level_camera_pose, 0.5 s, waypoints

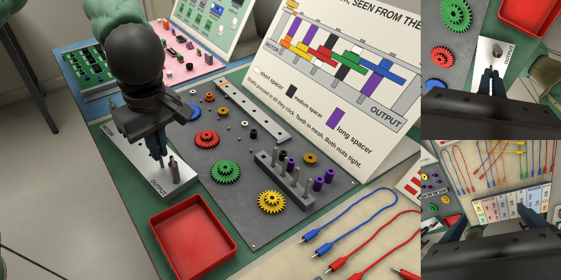R 227 202 84, 0 100 0, 51 0 -86, 110. L -120 421 406, 0 100 0, -76 0 -65, 6. Camera 485, -3 70 72, 100 4 0
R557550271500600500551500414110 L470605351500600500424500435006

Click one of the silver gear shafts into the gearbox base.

R557551271500600500551500414110 L470605351500600500424500435020
